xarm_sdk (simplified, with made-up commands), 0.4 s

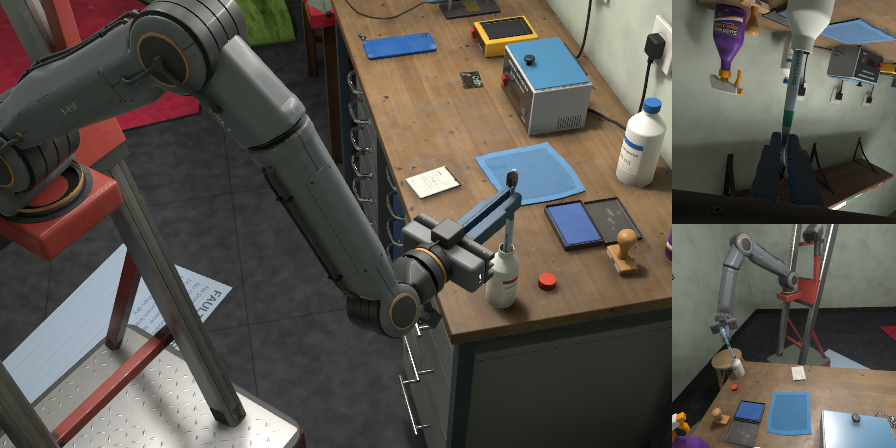R 667 357 229, 17 99 2, -98 17 -3, 9. Camera 1016 -513 1058, -44 57 -69, 82 57 -5
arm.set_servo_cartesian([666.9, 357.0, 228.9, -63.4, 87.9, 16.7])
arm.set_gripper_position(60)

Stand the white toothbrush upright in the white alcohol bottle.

arm.set_servo_cartesian([666.9, 357.1, 169.4, -64.7, 87.9, 15.4])
arm.set_gripper_position(0)
